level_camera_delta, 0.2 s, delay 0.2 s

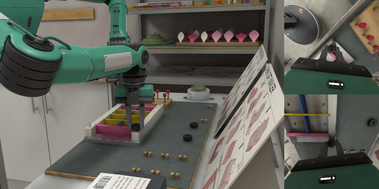R -32 333 912, 0 100 0, 99 0 -13, 26. L -95 334 1228, 0 100 0, 96 0 29, 26. Base. Camera 1231, -1 25 97, 100 4 0

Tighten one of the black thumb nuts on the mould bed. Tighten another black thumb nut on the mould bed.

R502500502500500499511 L500501500501500500511 B500500500
